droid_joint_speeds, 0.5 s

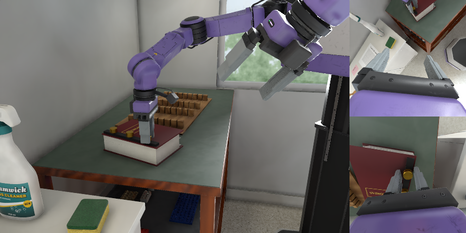R joints 78 46 85 75 59 89 -129, 582 -296 87, 0 0 -100, 74 68 0, 34. L joints 138 24 30 95 10 -41 81, 578 71 321, 21 -62 -76, -87 24 -44, 94. Torso joints 817. Base. Camera 978 406 436, -55 -77 -34, -81 58 -1

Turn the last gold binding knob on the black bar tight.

[-0.12, 0.00, 0.18, -0.01, -0.14, 0.09, 1.66, 1.00, 0.00, 0.00, 0.00, 0.00, 0.00, 0.01, 0.00, 0.00, 0.002, 0.000, 0.000, 0.000]
